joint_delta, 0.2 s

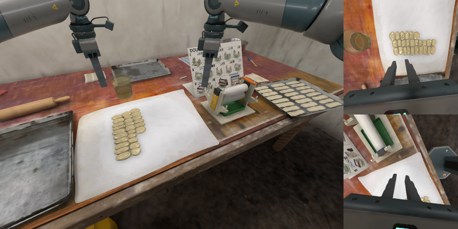R joints 114 26 -98 84 -69 95 -19, 647 -137 239, -1 0 -100, -97 24 1, 29. L joints 113 41 -96 86 -74 101 -16, 649 286 237, 0 0 -100, -87 -49 0, 30. Torso joints 604. Base. Head 0 42. Camera 141 0 515, 74 0 -67, 0 -100 0

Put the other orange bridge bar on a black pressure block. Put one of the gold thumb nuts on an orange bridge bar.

R500501500500500500500500 L500500500500500500500500 B462551526 E499500
